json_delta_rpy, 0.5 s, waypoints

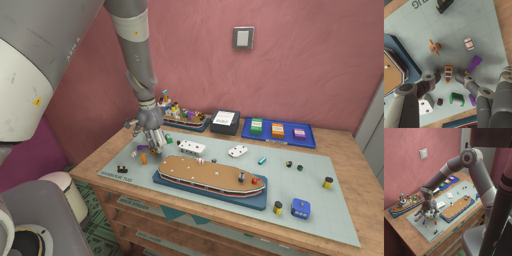R 487 299 43, 0 0 -100, 7 100 0, 32, tips 0 -29 176, 30 122 160, 0 27 178, -30 122 159. Base. Camera 191 -269 505, 56 64 -53, 73 -68 -5

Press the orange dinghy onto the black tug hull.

{"arm": {"position": {"x": 0.5, "y": 0.4, "z": -9.1}, "grip": 0.10, "thumb": {"thumb_x": 0.0, "thumb_y": 7.9, "thumb_z": 0.0}, "index": {"index_x": 0.0, "index_y": 2.5, "index_z": -2.5}, "middle": {"middle_x": 0.0, "middle_y": -10.3, "middle_z": -0.3}, "ring": {"ring_x": 0.0, "ring_y": 3.1, "ring_z": -2.9}}, "base": {"forward": 0.0, "left": 0.0, "turn_left": -0.1}}
